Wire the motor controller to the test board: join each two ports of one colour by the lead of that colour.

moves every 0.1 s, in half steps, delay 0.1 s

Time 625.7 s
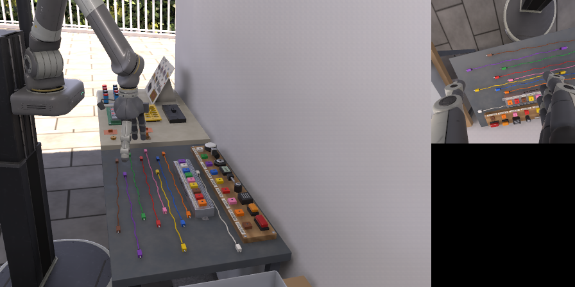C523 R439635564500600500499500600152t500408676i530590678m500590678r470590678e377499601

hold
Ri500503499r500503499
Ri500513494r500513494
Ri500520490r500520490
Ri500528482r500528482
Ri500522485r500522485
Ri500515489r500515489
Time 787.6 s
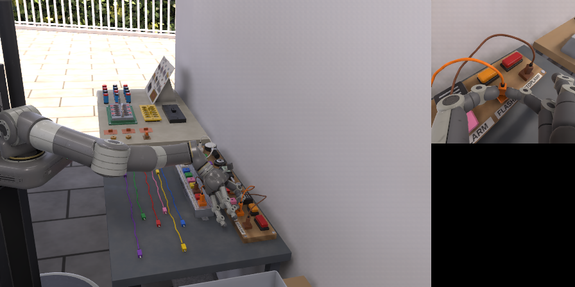C523 R539697571572561467458500409010t500481658i530604671m500514659r470604671e434627517

hold
R500502498
hold
Rt500505497i500502499m500493497r500502499
Rt500511494i500503498m500483491r500503498
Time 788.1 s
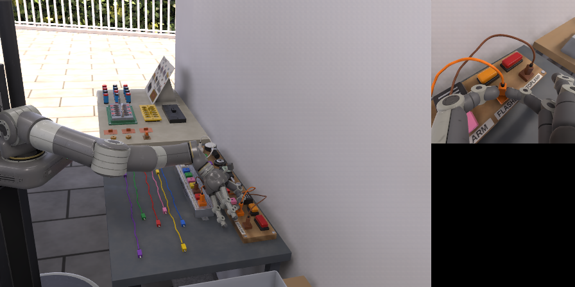C523 R539697571571562467458500409009t500481658i530604671m500514659r470604671e434627517

Rt500519488i500501500m500473481r500501500
R498504500t500522486i500496502m500468476r500496503
R498504502i500492504r500493504
R496508504i500492504m500467475r500492504
R496512502i500493503
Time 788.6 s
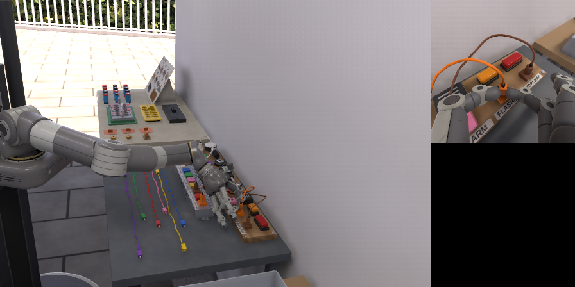C523 R539697571572561466457500410007t500483657i530601673m500514659r470602673e434627517

R496518502i500495502r500495502
R498522500e498516498
R500524500
R502526500
hold
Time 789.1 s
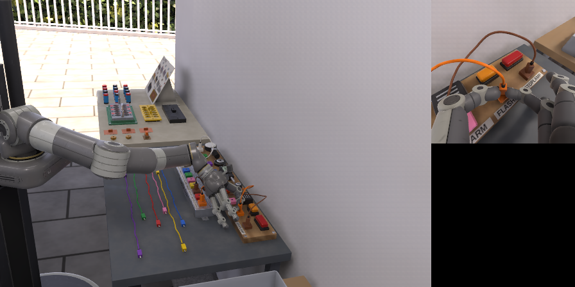C523 R539700571572561467457500410007t500483657i530595675m500514659r470596675e434629517

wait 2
R502518498
R500514498
R500508498
R500502500
R500498500
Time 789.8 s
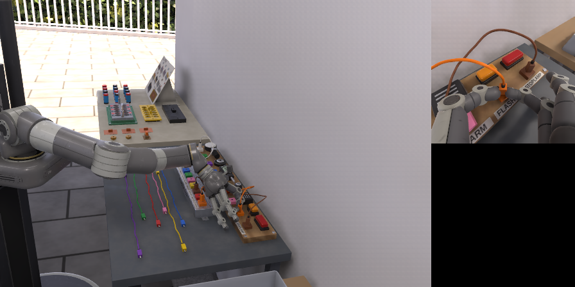C523 R539700571572561467458500409007t500483657i530595675m500514659r470596675e434629517

R500494500
hold
hold
Rt500516490i500499501m500473482r500499501
Rt500506497i500500501m500490495r500499500
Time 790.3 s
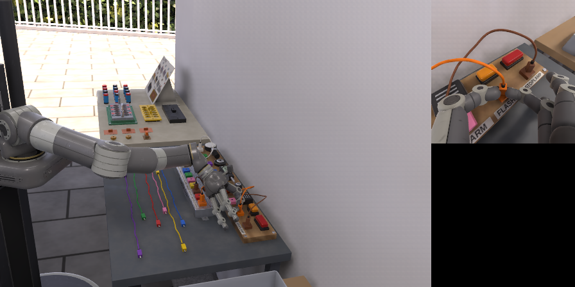C523 R539700571571562467458500409007t500483657i530595675m500514659r470596675e434628517

R500496500t500499500i500501500m500500501r500501500
Rt500498500i500500499m500502500r500501500
Rt500497499m500503499
Rt500496499m500503499
Rt500493500i500515493m500507499r500513492
